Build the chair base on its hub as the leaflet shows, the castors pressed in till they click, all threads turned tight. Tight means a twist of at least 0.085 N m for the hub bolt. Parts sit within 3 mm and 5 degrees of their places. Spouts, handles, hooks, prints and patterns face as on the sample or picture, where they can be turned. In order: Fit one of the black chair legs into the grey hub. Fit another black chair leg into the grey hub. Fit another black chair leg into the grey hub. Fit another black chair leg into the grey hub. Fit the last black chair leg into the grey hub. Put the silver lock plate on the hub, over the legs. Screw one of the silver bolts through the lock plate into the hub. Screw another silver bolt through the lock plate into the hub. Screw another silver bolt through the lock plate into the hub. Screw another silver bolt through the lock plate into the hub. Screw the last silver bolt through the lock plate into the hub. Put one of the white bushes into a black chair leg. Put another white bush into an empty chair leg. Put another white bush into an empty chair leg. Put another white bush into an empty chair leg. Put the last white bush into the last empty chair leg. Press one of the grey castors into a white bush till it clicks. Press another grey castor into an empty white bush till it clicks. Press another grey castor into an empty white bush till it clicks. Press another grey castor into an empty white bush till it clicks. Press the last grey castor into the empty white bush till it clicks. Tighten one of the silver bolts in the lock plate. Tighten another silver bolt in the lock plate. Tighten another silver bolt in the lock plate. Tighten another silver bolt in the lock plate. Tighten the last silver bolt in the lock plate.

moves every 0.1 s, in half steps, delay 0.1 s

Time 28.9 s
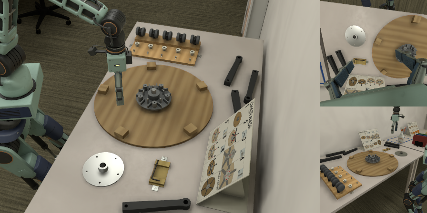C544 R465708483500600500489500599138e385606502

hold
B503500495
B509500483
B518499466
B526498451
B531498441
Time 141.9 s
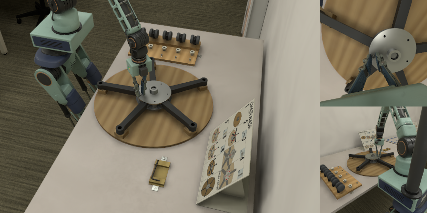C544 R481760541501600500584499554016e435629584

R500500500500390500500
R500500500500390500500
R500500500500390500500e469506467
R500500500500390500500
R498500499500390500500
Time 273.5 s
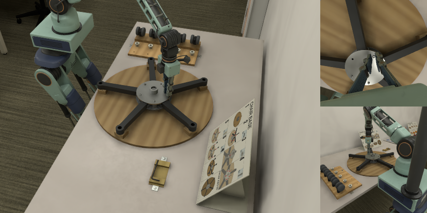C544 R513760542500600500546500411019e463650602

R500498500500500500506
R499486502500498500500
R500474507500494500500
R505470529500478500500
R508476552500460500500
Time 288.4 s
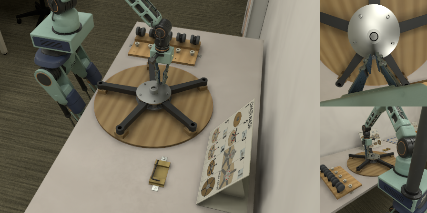C544 R506760560500600500402500519015e442634584

R500500500500402500500
R500500500500416500500
R500500500500450500500
hold
R500500500500498500500
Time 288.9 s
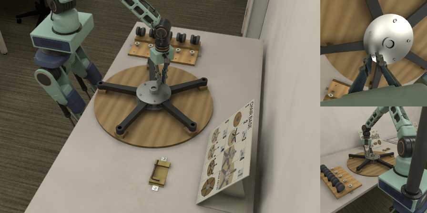C544 R506760560500600500413500451015e438636578

R500500500501500498485
hold
hold
R500500500
hold
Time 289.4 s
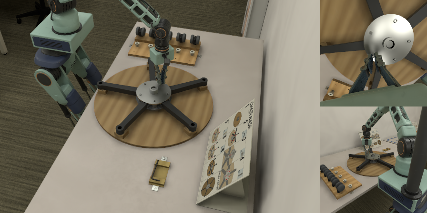C544 R506760560501600500413501450008e438636577

hold
hold
hold
R500500500499534502500
R500500500499572502500e518492528
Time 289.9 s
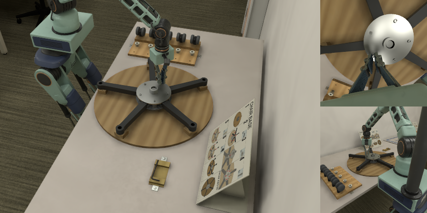C544 R506760560501600500412501453008e438636577

R500500500500594500500
R500500500500604500500
R500500500499608502500
R500500500499610502500
R500500500500612500500
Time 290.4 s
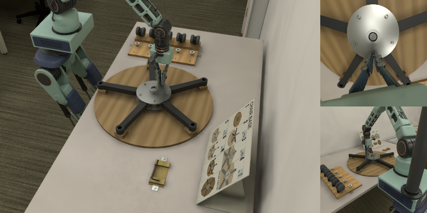C544 R506760560500600500410500543008e442634585

R499500502500610500500
R499500502499610502500
R499500502501610503500
R499500502502610501500
R499500502500612500500
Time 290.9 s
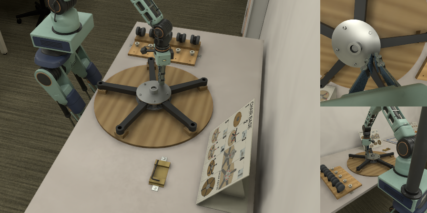C544 R506760560500600500493500600008e447633593

R499500502499610502500
R499500502499610502500
R499500502500610500500
R501500503500610500500
R501500503501610503500
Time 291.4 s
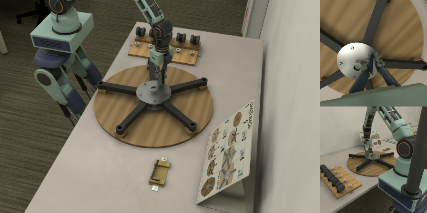C544 R506760560501600500583499556008e452634602

R501500503502610501500e523512538
R501500503500608500500
R501500503499610502500
R501500503499610502500
R501500503500610500500
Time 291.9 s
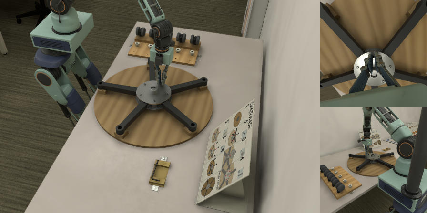C544 R506760560500600500590500456008e457637611

R501500503500610500500
R501500503499610502500
R501500503499598502500
R501500503500582500510
R501500503500548500508
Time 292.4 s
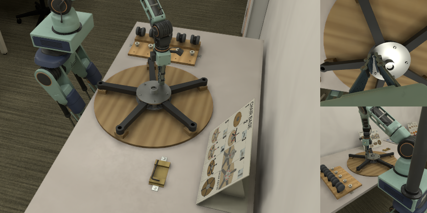C544 R506760560500600500514500401008e462642619

hold
R499500497500502500500
R500500500500494500500
R500500500500464500500
R500500500500430500500
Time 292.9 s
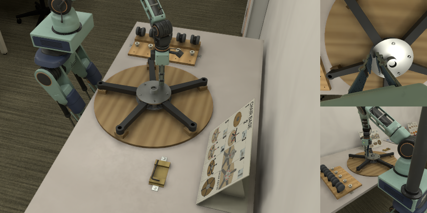C544 R506760560501600500505500400016e463643621

R499500497500406500500
R500500500500396500500
R500500500500392500500
R500498500500390500500
R498500499500390500500
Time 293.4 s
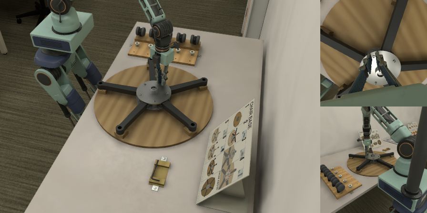C544 R506760560500600500583500443016e459638614

R500500500500388500500
R500500500500390500500
R500500500501390498500e485492472
R498500499502390501500
R500500500502388501500
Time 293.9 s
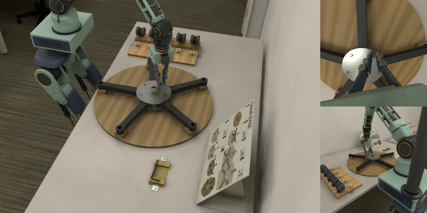C544 R506760560500600500590500544016e454635606

R500500500500390500500
R500500500501390498500
R500500500501390498500
R501500498500388500500
R500500500500390500500
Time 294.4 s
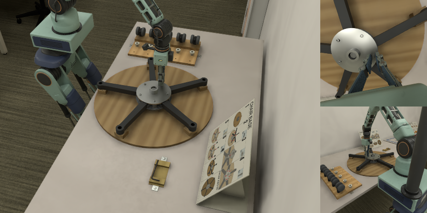C544 R506760560500600500507500600016e449633597

R500500500500390500500
R498500499500390500500
R499500502500390500500
R499500502500390500500
R500500500502388501500
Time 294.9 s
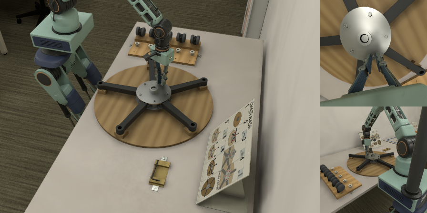C544 R506760560500600500417500556016e444633588

R500502500502390501500
R501502498501392498500
R500500500501400498500
R498500499500416500500
R500500500500450500500
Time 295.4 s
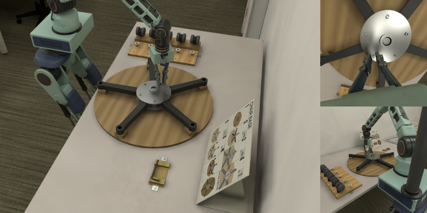C544 R506760560500600500408500462016e439636579

hold
hold
R500500500500500500484
hold
hold
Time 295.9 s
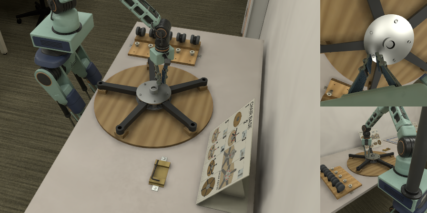C544 R506760560500600500414500449014e438636577

hold
hold
hold
hold
hold
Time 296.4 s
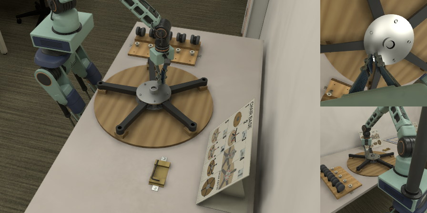C544 R506760560500600500414500449008e438636577

R500500500500536500500
R500500500500572500500
R500500500500594500500
R500500500500604500500
R500500500499610502500
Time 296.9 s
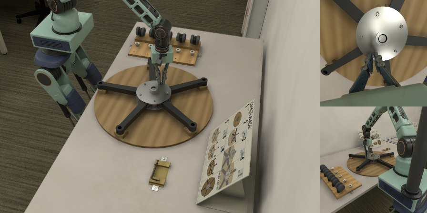C544 R506760560500600501400500501008e440635581

R500500500499612502500
R500500500499612502500
R500500500499610502500
R499500502499608502500
R499500502499610502500e521498539
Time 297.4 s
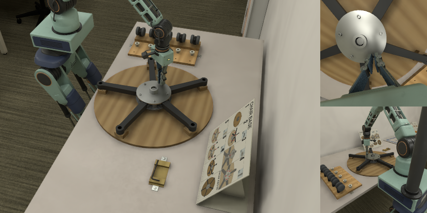C544 R506760560500600500452500588008e445634589

R499500502499610502500
R499500502499610502500
R499500502500608500500
R499500502500610500500
R499500502499610502500
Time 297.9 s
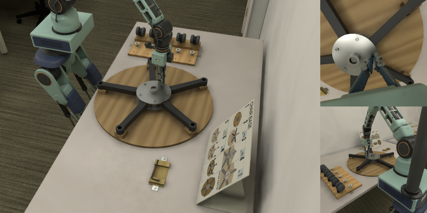C544 R506760560501600500551499586008e450634599

R499500502501610503500
R501500503502612501500
R501500503500612500500
R501500503499610502500
R501500503499610502500
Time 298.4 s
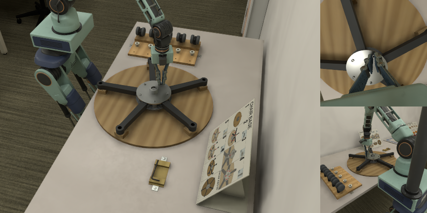C544 R506760560500600500600500498008e455636607

R501500503500608500500e521516539
R501500503500610500500
R501500503499610502500
R502500504499608502500
R502500504500598500500
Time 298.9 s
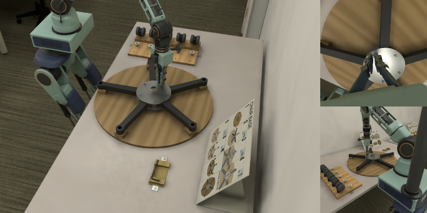C544 R506760560500600500549500413008e460640616

R502500504500582500510
R502500504500548500508
hold
R497500498500502500500
R498500499500494500500
